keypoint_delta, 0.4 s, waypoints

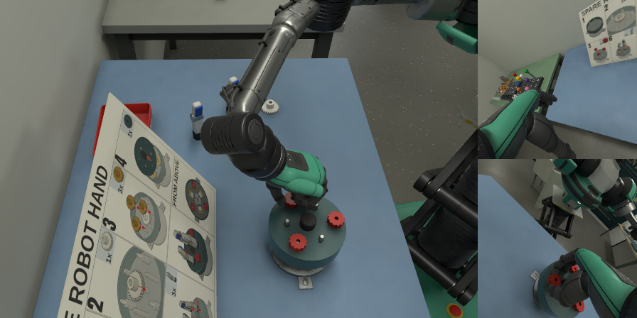R 99 576 380, 0 100 -1, 98 0 21, 17, tips 16 30 124, 25 62 125, 5 63 125, -11 43 56, -22 42 51. L 342 445 76, 0 100 0, 75 0 66, 96, tips 15 12 123, 21 -106 124, 4 -106 125, -12 -107 122, -28 -104 102. Base. Camera 686, 2 78 62, 100 -2 0

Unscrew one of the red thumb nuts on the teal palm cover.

R500496500493500508504500493t500497500i500503500m500502500r500500500l500500500 L500500500 B500500500
